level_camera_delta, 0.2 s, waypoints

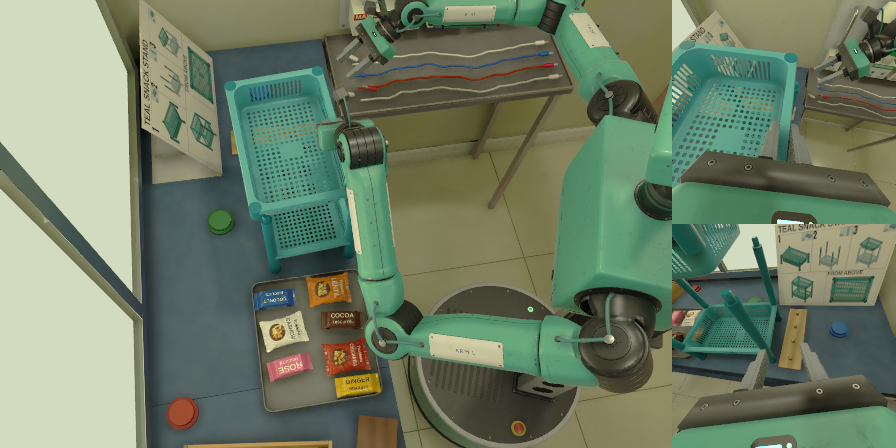R 61 1171 1003, -72 61 -33, -42 0 91, 48. L 25 1053 742, -23 66 71, 97 9 23, 15. Base. Camera 1433, 3 90 43, 100 -3 0

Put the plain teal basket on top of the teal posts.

R500500499500500500500 L512527516500500500495 B500500500
